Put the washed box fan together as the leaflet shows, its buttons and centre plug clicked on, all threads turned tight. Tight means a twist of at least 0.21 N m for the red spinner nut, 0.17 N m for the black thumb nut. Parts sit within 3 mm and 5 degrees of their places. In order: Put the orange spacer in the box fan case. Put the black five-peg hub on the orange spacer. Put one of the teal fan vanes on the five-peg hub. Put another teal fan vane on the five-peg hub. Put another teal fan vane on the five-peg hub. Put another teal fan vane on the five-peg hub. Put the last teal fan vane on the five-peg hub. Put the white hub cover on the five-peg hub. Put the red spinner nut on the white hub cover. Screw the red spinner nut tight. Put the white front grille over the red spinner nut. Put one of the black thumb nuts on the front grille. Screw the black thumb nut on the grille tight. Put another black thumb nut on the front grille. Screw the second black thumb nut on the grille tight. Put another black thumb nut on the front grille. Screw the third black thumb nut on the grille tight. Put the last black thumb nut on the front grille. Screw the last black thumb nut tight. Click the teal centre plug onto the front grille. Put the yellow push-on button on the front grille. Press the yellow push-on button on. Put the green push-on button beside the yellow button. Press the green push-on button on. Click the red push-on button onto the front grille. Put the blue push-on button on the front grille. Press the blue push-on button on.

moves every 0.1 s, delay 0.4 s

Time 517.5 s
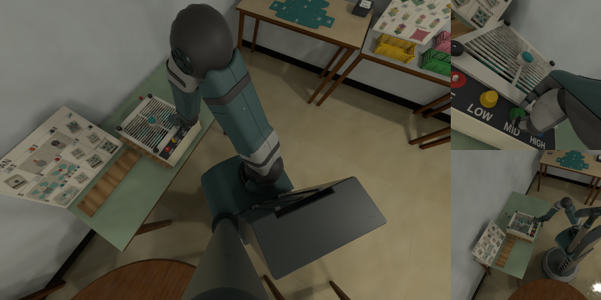C570 R435676343499600501422499563011t515527624i515562626m507544574e487542307

Rt500511498i502487495m500500497
Ri503485495
Rm500500497
Rm500500497
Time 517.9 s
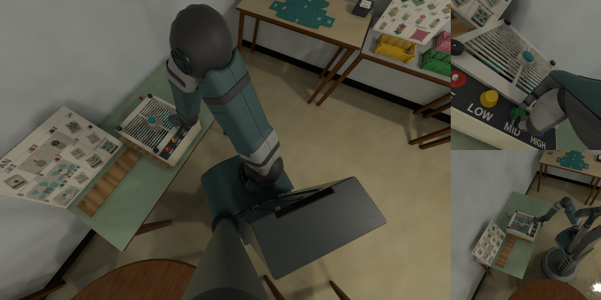C570 R436677343499600500422499563009t515527624i515559627m506544574e487543307

R502501499m500500497
R502500499m500500497
R502499499
Rt501510497m500500497
R501499499
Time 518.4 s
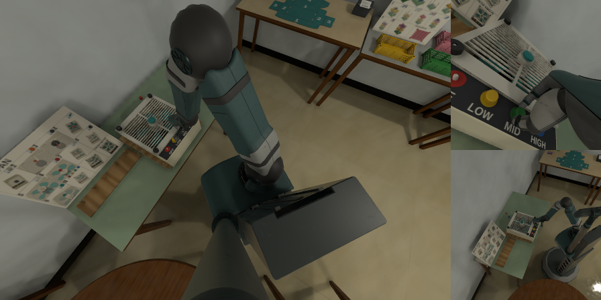C570 R436677343500600500422500563008t516528624i517558627m507544569e487543307

hold
Rm500501497
hold
hold
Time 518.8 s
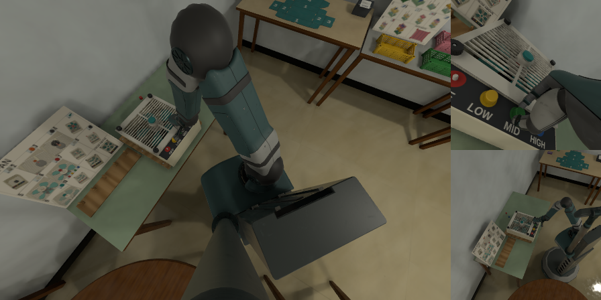C570 R436676343500600500422500563007t516529624i517559627m507544566e487542307

R501497499
R501495499
R501494499
R502494499t501506499i501487495
R502496498t499500500i500494498m500500501
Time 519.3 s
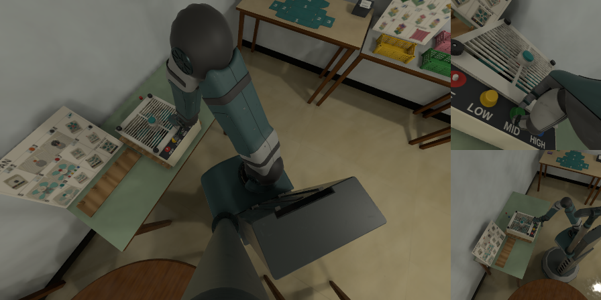C570 R436676343500600500422500563008t516529624i517559627m507545563e487542307

R501495499t499499501m500500502
R500496500t499501500i500497499
Rt499500502i499503502m500499511
Rt499501502
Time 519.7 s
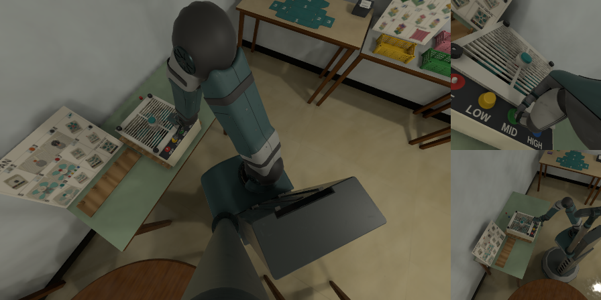C570 R436674343500600500422500563000t517536622i518548624m507545563e489541306

Rt500502501
Rt500499500i499505500
R500495500t500490500i498518500
R500489500
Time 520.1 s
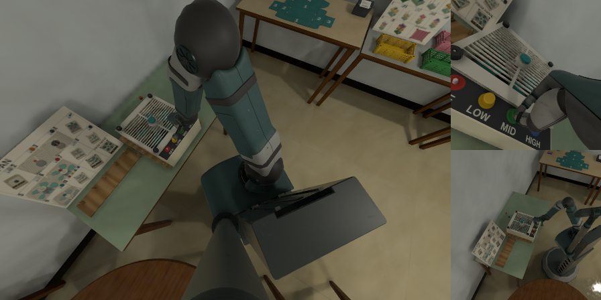C570 R436673343500600500422500563000t516535623i517548624m507544566e490540305

R501486500
R500486500i500505499
R500491500
hold
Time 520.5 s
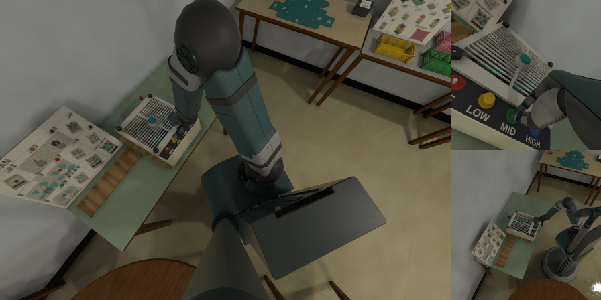C570 R436672343500600500422500563001t515533624i516555627m507544574e490540304

hold
hold
B501500498
B503500492
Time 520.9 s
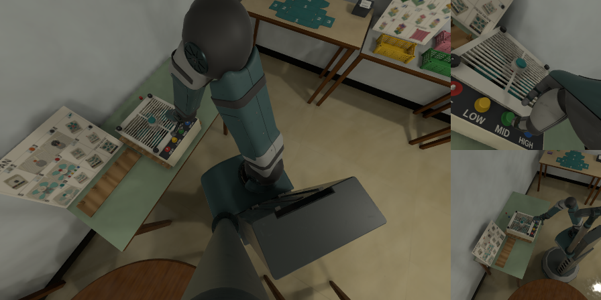C570 R436667343500600500422500563015t515526625i515568625m507544574e494537302

B506500481
B509500470
B512500460
R501500501 B515499451
B517499442
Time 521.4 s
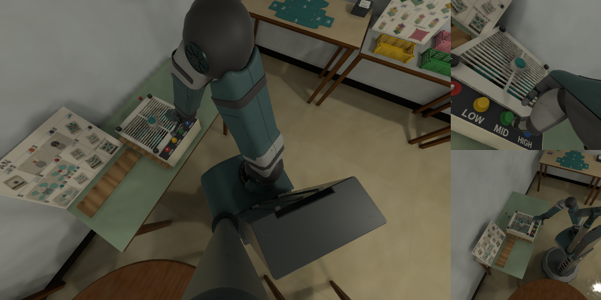C570 R436667343500600500422500563015t515526625i515568625m507544574e494537302

B520499435
B522499430
B523498424
B524498420
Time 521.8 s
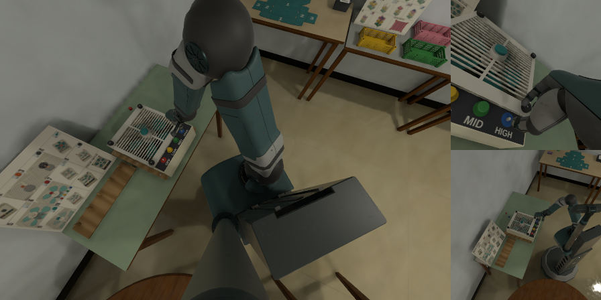C570 R436667343500600500422500563015t515526625i515568625m507544574e494537302

B525498419
B525498419
B525498419
B524498421
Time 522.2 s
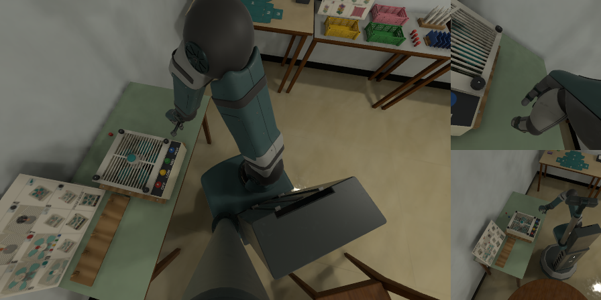C570 R436667343500600500422500563015t515526625i515568625m507544574e494537301

R501500501 B523498425
B522498429
B520498437
R500500500 B517499444
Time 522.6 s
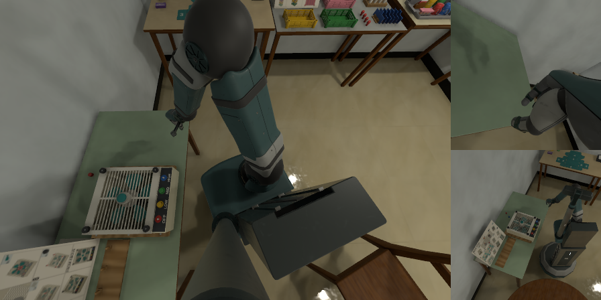C570 R436667343500600500422500563015t515526625i515568625m507544574e494537302

B515499452
B512499460
B509499469
R500500499 B506499480
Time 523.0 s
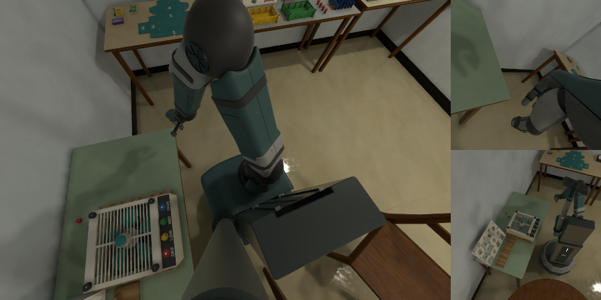C570 R436667343500600500422500563015t515526625i515568625m507544574e494537301

hold
B505499503
B513500515
R500500501 B526500529
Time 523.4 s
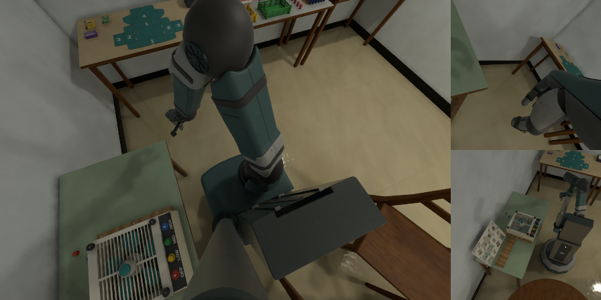C570 R436667343500600500422500563015t515526625i515568625m507544574e494537301

R499501501 B537501543
B547502555
R499500500 B555503564
R499500500 B561504570
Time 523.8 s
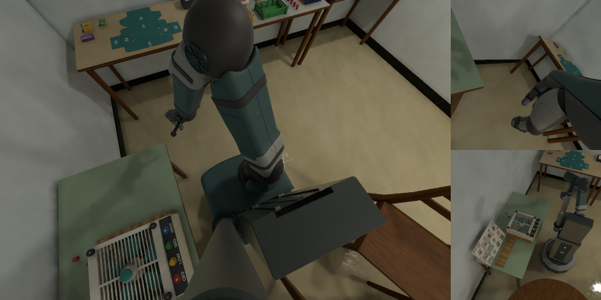C570 R436667343500600500422500563015t515526625i515568625m507544574e493537302

B566505575
B567505576
R499500499 B567505575
B564505572
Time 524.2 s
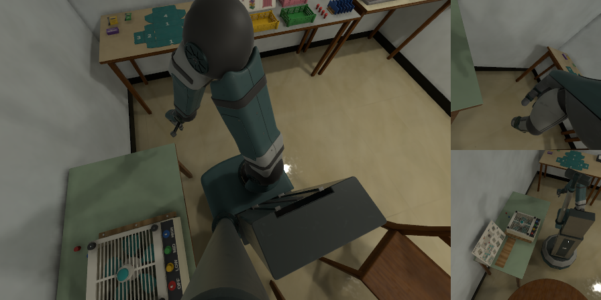C570 R436667343500600500422500562015t515526625i515568625m507544574e494537302

B560504566
R500500500 B553504558
B544503548
B535502537
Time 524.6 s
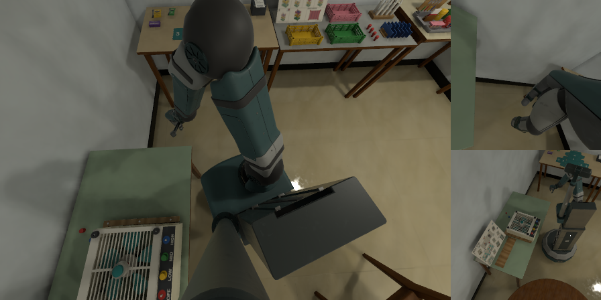C570 R436667342500600500422500562015t515526625i515568625m507544574e494537301

B524502523
R501499500 B512501512
B503501507
R501499499 B499501514
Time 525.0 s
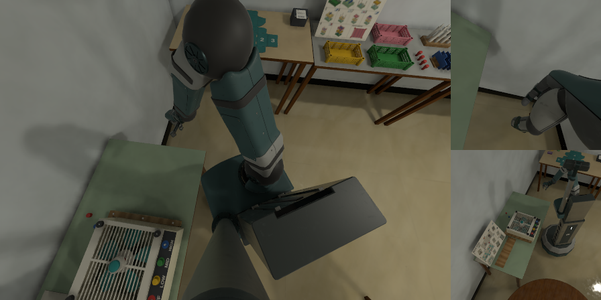C570 R436667342500600500422500562015t515526625i515568625m507544574e494537301

B499501530
B500501546
R500500499 B500501558
B500501566
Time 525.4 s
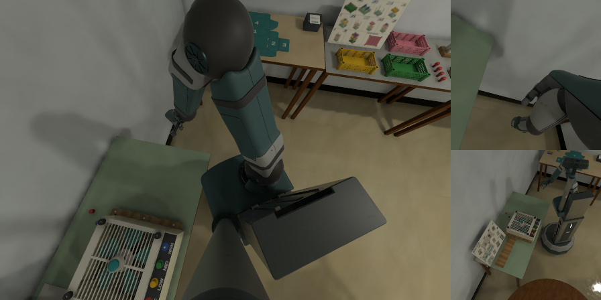C570 R436667343500600500422500563015t515526625i515568625m507544574e494537301

R500500499 B500501572
B500501576
B500501576
B500501573
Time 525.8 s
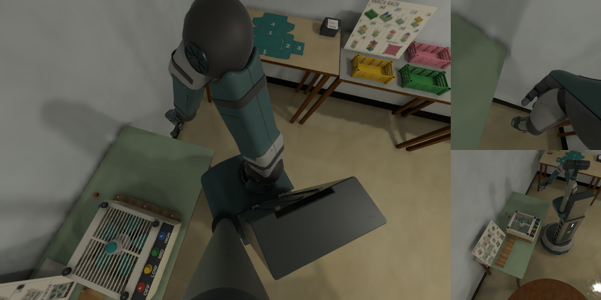C570 R436667343500600500422500563015t515526625i515568625m507544574e494537301

B500501567
B499501560
B499501549
B499501536
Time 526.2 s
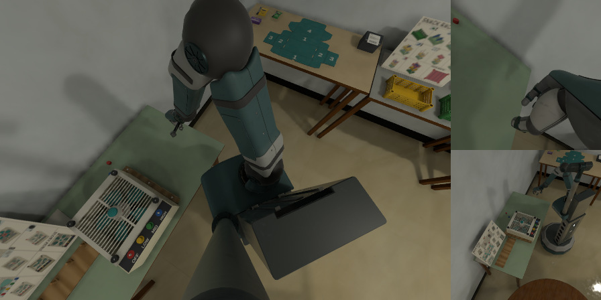C570 R436667342500600500422500562015t515526625i515568625m507544574e494537301

B500501521
R500500501
R501500501
hold
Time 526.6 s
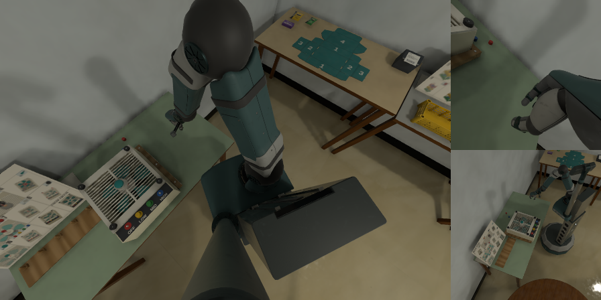C570 R436667343500600500422500562015t515526625i515568625m507544574e494537302

hold
hold
R488502502500499500500t500498500i500502500 B500500500
R475505503500497500500t500490500i500510500
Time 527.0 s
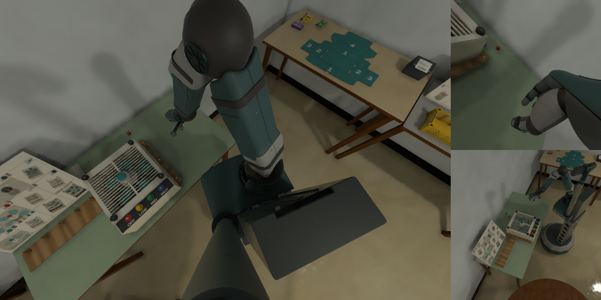C570 R436667343500600500422500563015t515526625i515568625m507544574e494537301

R462508505500495500500
R454510505500494500500
R450511505500495500500
R448511505500495501500
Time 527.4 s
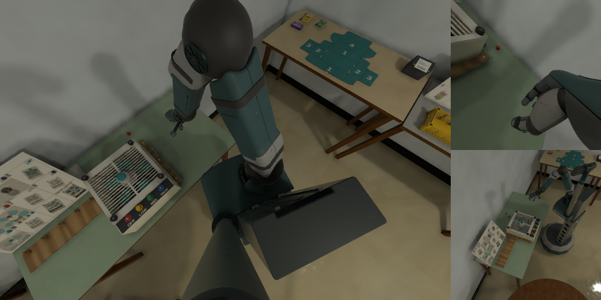C570 R434667343500600500422500562016t515525625i515568625m507544574e493538302

R447511506500495501500
R448512506500495501500
R448512505500496501500
R448511505500496501500
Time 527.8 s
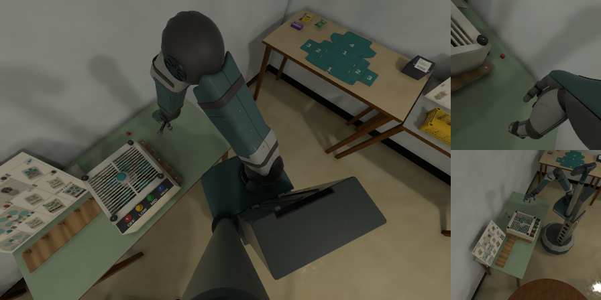C570 R417671345501600500417501556029t515516625i515577625m507544574e482545306

R448511505501496501500
R449512506501496501500
R448512506500497501500
R448511506500497501500
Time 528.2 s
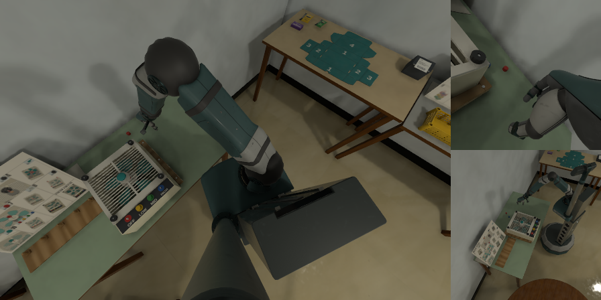C570 R395676348501600499414501550030t515516625i515578625m507544574e470556308

R449511506500497501500
R452511505500497501500
R461509505
R472506504
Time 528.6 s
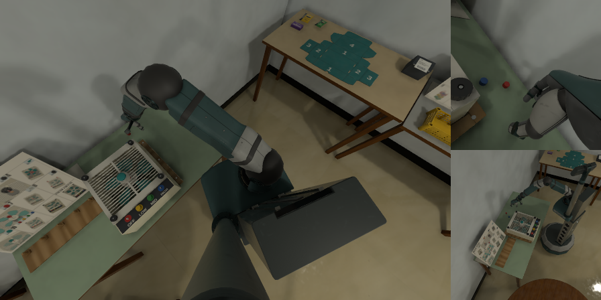C570 R373681350501600500411501546030t515516625i515578625m507544574e459571310

R485502502501499501500
hold
hold
hold
